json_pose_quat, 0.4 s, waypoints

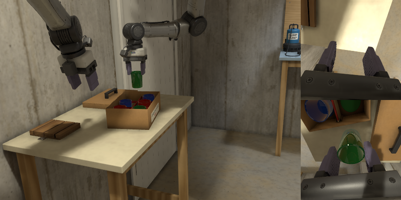R 312 -127 162, 0 1 -100, 97 23 0, 50. L 258 297 215, 1 -31 -95, -100 -3 0, 55. Base. Camera -323 1009 426, 43 -85 -29, -90 -44 -5
{"right": {"position": [0.312, -0.127, 0.162], "rotation": [0.003, -0.621, -0.784, -0.001], "gripper": 0.050}, "left": {"position": [0.258, 0.297, 0.215], "rotation": [0.109, 0.707, -0.689, 0.113], "gripper": 0.055}, "base": [0.000, 0.000, 0.000]}

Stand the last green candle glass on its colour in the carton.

{"right": {"position": [0.305, -0.058, 0.161], "rotation": [0.003, -0.620, -0.784, -0.001], "gripper": 0.047}, "left": {"position": [0.258, 0.297, 0.214]}}
